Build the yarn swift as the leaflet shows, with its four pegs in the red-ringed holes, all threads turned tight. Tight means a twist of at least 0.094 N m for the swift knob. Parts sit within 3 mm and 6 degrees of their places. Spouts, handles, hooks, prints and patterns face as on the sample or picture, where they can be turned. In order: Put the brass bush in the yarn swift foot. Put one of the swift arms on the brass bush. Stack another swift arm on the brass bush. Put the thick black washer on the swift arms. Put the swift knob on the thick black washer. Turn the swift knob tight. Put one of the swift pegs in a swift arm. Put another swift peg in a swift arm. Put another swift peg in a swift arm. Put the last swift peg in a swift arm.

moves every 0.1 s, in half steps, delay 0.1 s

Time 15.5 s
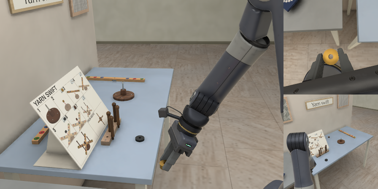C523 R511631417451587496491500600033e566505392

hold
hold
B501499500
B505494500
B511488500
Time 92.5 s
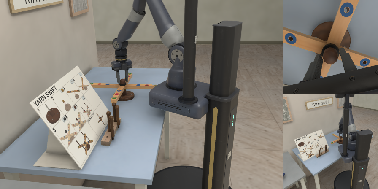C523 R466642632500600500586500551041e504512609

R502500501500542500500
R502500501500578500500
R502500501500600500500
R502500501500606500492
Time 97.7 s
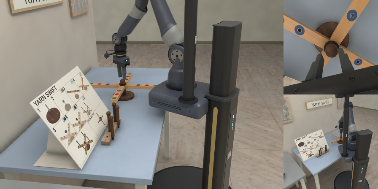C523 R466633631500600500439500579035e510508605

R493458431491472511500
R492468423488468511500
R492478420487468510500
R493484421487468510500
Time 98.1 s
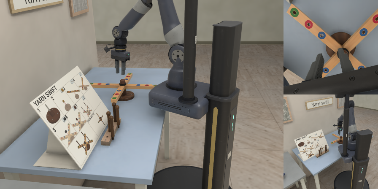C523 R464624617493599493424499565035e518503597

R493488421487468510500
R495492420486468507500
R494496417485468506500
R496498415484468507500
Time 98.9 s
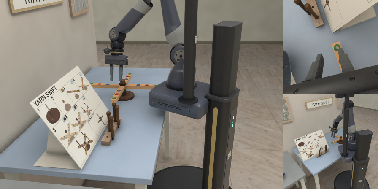C523 R461622580493594468402500522035e518502588

R499528408484468500500
R500536411486472501500
R500546422489478501500
R502550439492486501500
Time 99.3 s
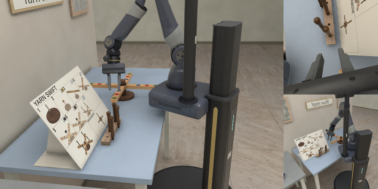C523 R461628560501590457400500498035e508506584

R502542460494492500500
R502530479
R502514494
hold
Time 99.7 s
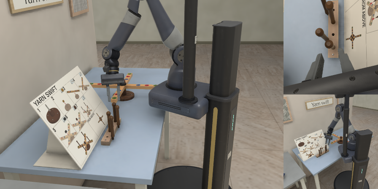C523 R461637550504588454400500490035e498511580

hold
hold
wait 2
R501510496
R501520490
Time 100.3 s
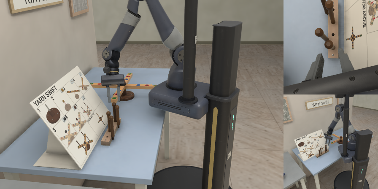C523 R461638550504588453400499491035e498511580

R500530487
R502534486
R502532486
R502528486
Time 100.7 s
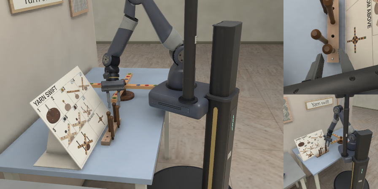C523 R461645547504588453400500491035e493515578

R503526487
R503524487
R503522490
R502518491
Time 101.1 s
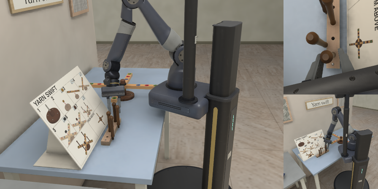C523 R461650544504588453400500490035e488519575

hold
R501502498
hold
R503498500500500500474
hold
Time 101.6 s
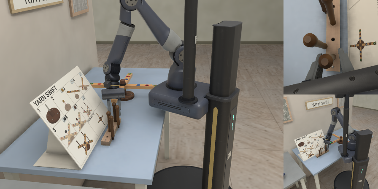C523 R461652543504588453400499491035e486521574

hold
hold
hold
hold
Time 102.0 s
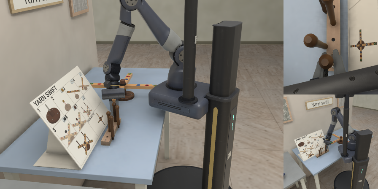C523 R461652543504588453400500491013e486521574

R502500501500500500495
R502500501500500500504
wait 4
R502488501
R502476501
R502468501
R502464501
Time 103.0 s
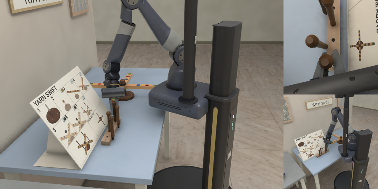C523 R461650543504588454400500491013e488519574

R500454506498502499500
R501444514498506499500
R499440538500518500500
R497440563500528500500
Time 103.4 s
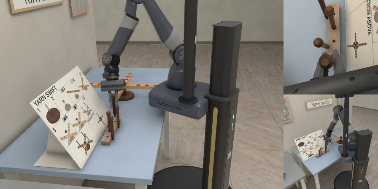C523 R461640544503588453400500493013e496513576

R495450580500534500500
R495464587500536500500
R492474587500538500500
R493480586501538498500
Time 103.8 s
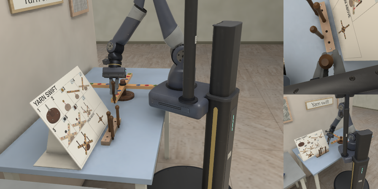C523 R460629560492588453401500517013e508506585

R493484589503538500500
R495486590502538501500
R495486590502538501500
R495484587500536500500
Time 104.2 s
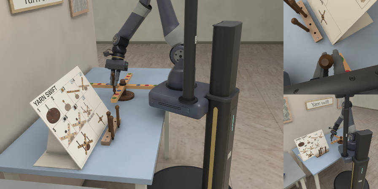C523 R458626579479588458411500545013e515503592

R493482583500534500500
R495482574501530498500
R497486553503522500500
R499490533502514501500
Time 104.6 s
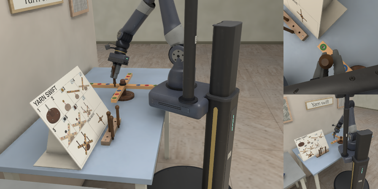C523 R457622597469588464425500566013e519502596

R500494516500508500500
hold
hold
hold
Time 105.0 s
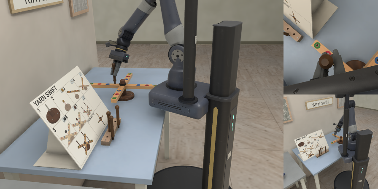C523 R456621601467588467430500571013e521502597

B500494504
B500484511
B500473520
B500463527
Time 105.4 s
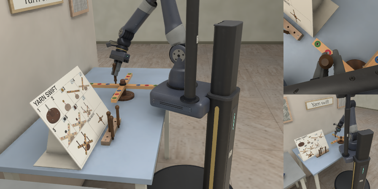C523 R458621602468588466428500569013e522502598

B500454533
B501446539
B502440544
B502437546
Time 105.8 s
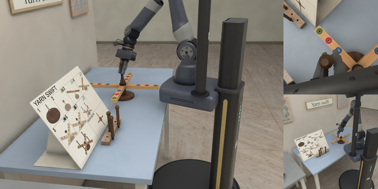C523 R468621609471588463421500561013e531502611

B502434548
B502435547
B502436546
B501440543
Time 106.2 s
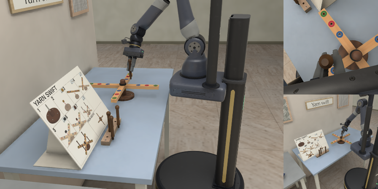C523 R480621619477588459413500549013e542502630

B501448539
B501455534
B501463528
B500473519
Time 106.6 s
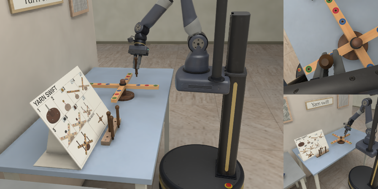C523 R487621629482588457408500539013e548502647

B500484511
hold
hold
hold
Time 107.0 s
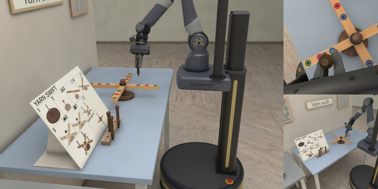C523 R489621631483588456407500536013e550502653

hold
hold
R498500509500504500500
R492502519500508500500
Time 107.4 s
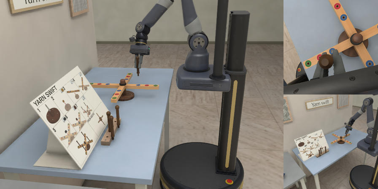C523 R489621631483588456407500537013e550502653

R484504534500516500500
R477504549500522500500
R470502561500528500500
R465500570500532500500
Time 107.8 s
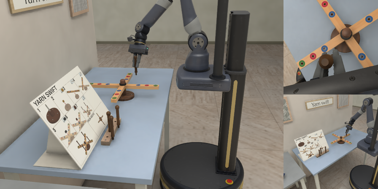C523 R485622640477588459413500549013e548502655

R464500574502534501500
R464502574502534501500
R466504571500532500500
R466510571500532500500
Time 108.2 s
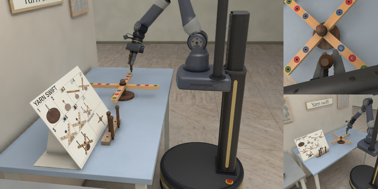C523 R477622655468588466428500569013e546504660

R471520559502526501500
R478530544502520501500
R489530525500512500500
R498524509
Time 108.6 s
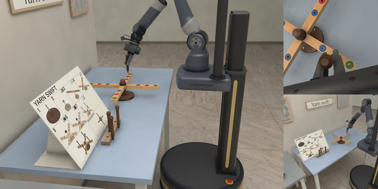C523 R471627667462588472441500581013e540507665

R502512501502502501500
hold
hold
hold
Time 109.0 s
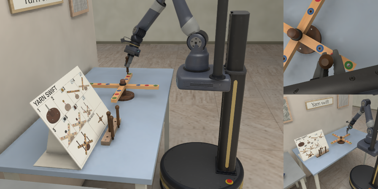C523 R471630667461588473443500582013e538508666

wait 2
R500506500
R501514498
R501520498
R502522501
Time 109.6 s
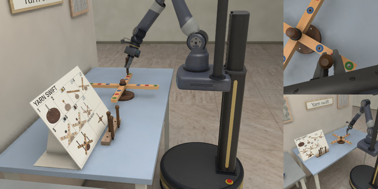C523 R471632667461588473443500582013e537509666

R502522501
R502520501
R503518500
R503516500
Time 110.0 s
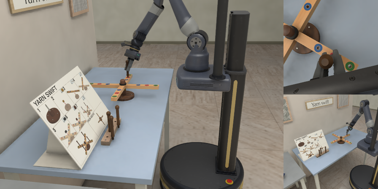C523 R471636667461588473443500582013e533511668

R500512500
hold
hold
hold
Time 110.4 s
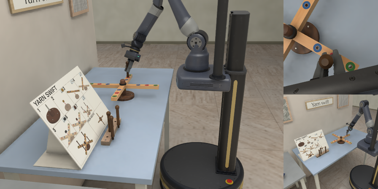C523 R471638667461588473443500582013e532513669

R503508500498498499490
R502512501497498500500
R502512501497500500500
R502508501
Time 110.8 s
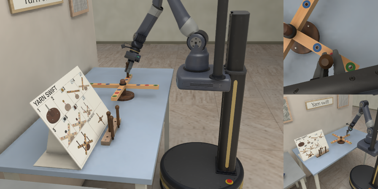C523 R471639668461588472442501581013e531513669

hold
hold
R501498498
R501490498501500498500
R501486498503500500500
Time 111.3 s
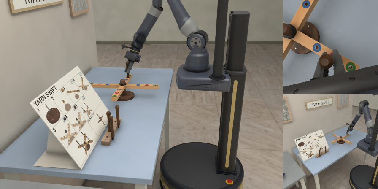C523 R471639668461588471442501582013e531514670

R500486500
R502492501
R502496501
hold
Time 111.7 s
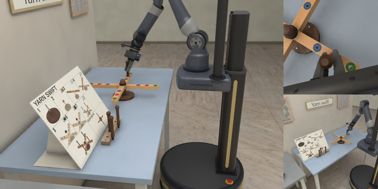C523 R471637667461588473442500582013e532512668

hold
R502502501
R502504501500500500521
hold
hold
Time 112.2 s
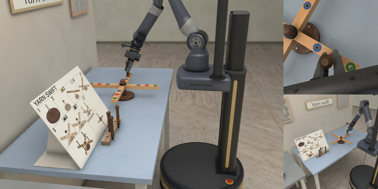C523 R471637667461588472442500582013e532512669

hold
hold
hold
hold
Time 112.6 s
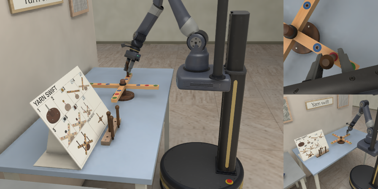C523 R471637667461588473442500582034e532512669

R506488502
R512474507
R520456514
R526442516
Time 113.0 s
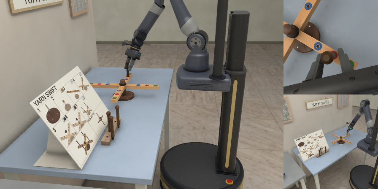C523 R472634669461588473442500582034e534511668

R529432506500498500500
R527430489500494500500
R520436457500486500500
R513444425500482500500
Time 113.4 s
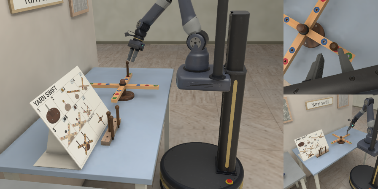C523 R478619668462588472440500580034e548504664

R506460406499480502500
R501476396497478500500
R496486390497478500500
R493492387499478502500
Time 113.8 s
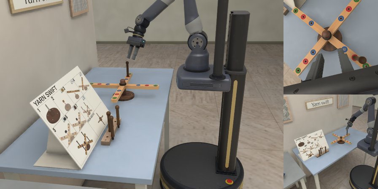C523 R479612647467588465428500569034e556500656

R492500389499478502500
R490504387497478500500
R489508389497480500500
R488510390496480502500
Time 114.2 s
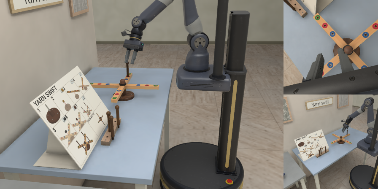C523 R477612619473587460417500555034e552501648

R488512390496480502500
R488514393499480502500
R488518393499480502500
R488520393497482500500
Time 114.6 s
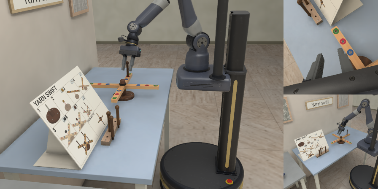C523 R474615598478587456410500544034e546504642

R487522392497482500500
R486524396496482502500
R487530395496482502500
R487534397499484502500
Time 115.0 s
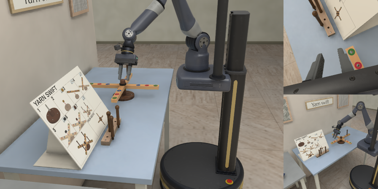C523 R471620575484586452405500531034e537510631

R487540397499484502500
R486544405497486500500
R487548416497488500500
R488550430497492500500
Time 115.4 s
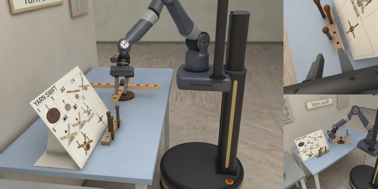C523 R468629553490586450402500520034e528521618

R492542454499496502500
R497528476
R499512492
hold
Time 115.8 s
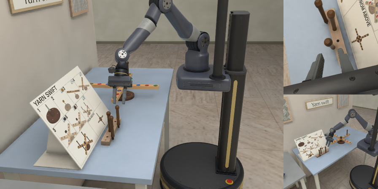C523 R467637543491586449401500517034e523529610

R500500503
hold
hold
hold
R501508496
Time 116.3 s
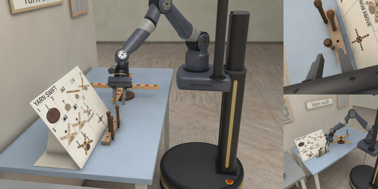C523 R466637543491586449401500517034e522530609

R499518489
R497528485
R497532482
R497530482
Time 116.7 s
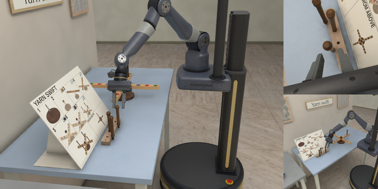C523 R466642540491586449401500517034e521533607

R497526485
R499524486
R500524487
R500522487
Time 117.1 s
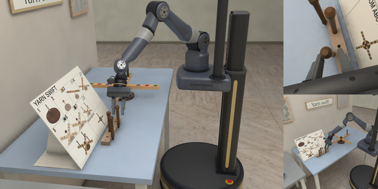C523 R465648537491586449401500517034e519539604

R501518490
R500508494
hold
hold
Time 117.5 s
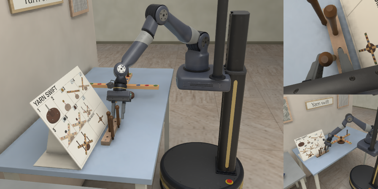C523 R465652535491586449401500517034e518542602

R502498501500500500475
hold
hold
hold
hold
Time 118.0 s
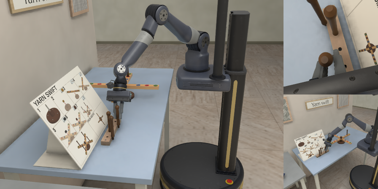C523 R465652534491586449401500517014e517542601

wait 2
R502498504500500500495
R502498504500500500504
R502498501
hold
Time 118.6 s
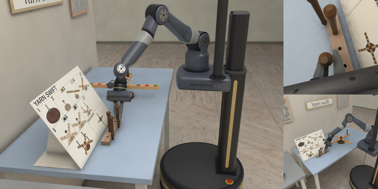C523 R465652535491586449401500517013e517542602

hold
hold
R502488501
R502476501
R502468501
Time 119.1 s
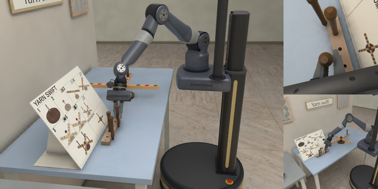C523 R465650535491586449401500517013e518542602

R502466504
R499456507
R496448515500504500500
R487438537500508500500
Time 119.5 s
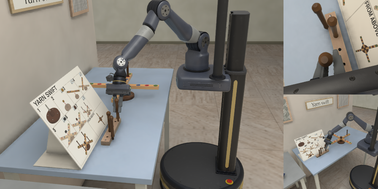C523 R464642536491586449402500517013e520537604

R481434560500512500500
R475438579500516500500
R469448589500520500500
R467456595500522500500
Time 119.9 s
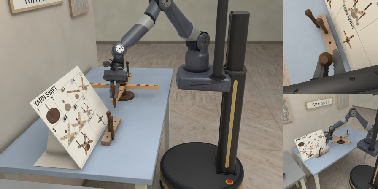C523 R460629549486586450404500528013e523527613

R467464595500520500500
R466468599500520500500
R467472598500522500500
R466476599500522500500
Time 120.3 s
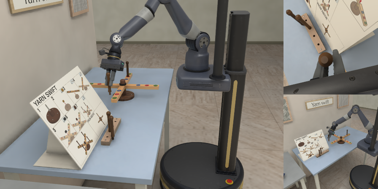C523 R452621570478585453410500543013e525520624

R465480604500522500500
R465484601501522498500
R466486602503524500500
R465490604502524501500
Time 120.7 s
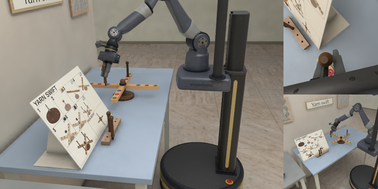C523 R444617592471586457418501557013e526516634

R465494604500522500500
R465498604500522500500
R466504602502522501500
R467514601502522501500
